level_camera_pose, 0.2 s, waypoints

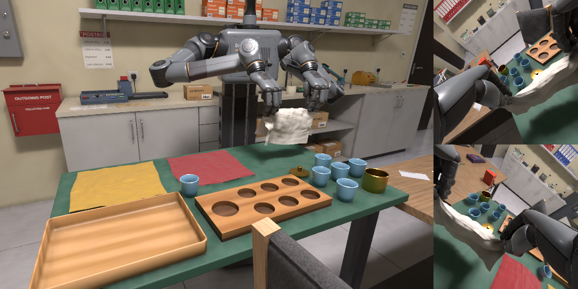R 185 183 863, 5 100 3, 47 0 -88, 0, tips 17 42 122, 24 56 124, 6 55 123, -13 53 121. L 351 185 938, -4 100 -2, -36 1 93, 0, tips 16 -39 124, 24 -52 126, 6 -52 125, -13 -48 121. Base. Camera 381, 0 34 94, 100 -1 0
R546546466505600503547500412000t500500500i500500500m500500500r500500500 L588546485496600498464501593000t500500500i500500500m500500500r500500500 B500500500

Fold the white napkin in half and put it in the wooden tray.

Rt501507497i500495498m500499499 L588546485496600498464500593000t503482494i499510496m500504498r499499500
